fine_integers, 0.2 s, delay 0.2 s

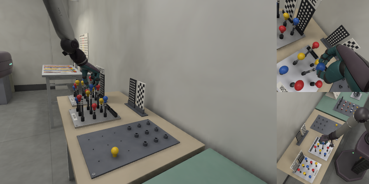R 441 252 1009, 0 0 -100, 88 48 0, 20, tips 15 30 124, 23 64 125, 6 65 125, -10 43 56, -22 42 50. Base. Camera 369 -553 1208, 40 87 -27, 91 -40 8
44132,25187,100935,15961,27042,-10,1959,1527,3013,12391,2345,6418,12512,608,6526,12484,-975,4253,5585,-2181,4175,5045,0,0,0

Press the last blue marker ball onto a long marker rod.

43925,25305,99103,15963,27021,-8,489,1802,5372,11504,2206,5253,12131,581,5336,11990,-1001,4250,5590,-2111,4094,5110,-9,-15,-1
